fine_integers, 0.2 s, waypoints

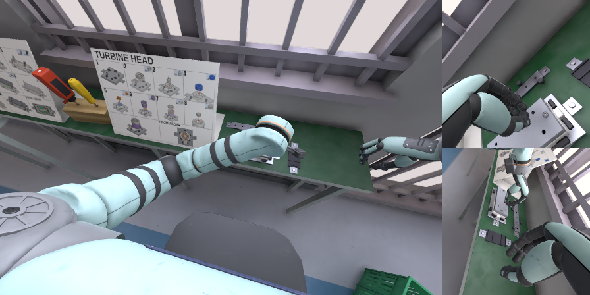R 385 -287 942, 0 0 -100, 50 86 0, 14, tips 13 27 105, 20 53 105, 6 53 105. L 446 -40 853, 0 -1 -100, -100 -4 0, 7, tips 13 -31 104, 20 -50 106, 5 -50 105. Base. Head 14 52. Camera 143 16 1323, 47 15 -87, 24 -97 -4
38528,-28750,94231,8195,30321,-21,1355,1265,2653,10456,2031,5271,10537,575,5265,10486,44592,-4003,85282,22614,-21700,117,668,1295,-3071,10419,1960,-4963,10584,539,-5035,10501,0,0,0,2446,9082

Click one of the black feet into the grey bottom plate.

38508,-28742,94240,8299,30263,25,1369,1246,2636,10460,2029,5183,10537,571,5181,10481,42573,-4464,84198,24915,-19129,36,0,1357,-3851,10125,1874,-4510,10450,530,-4688,10397,7,-78,-2,2342,9018
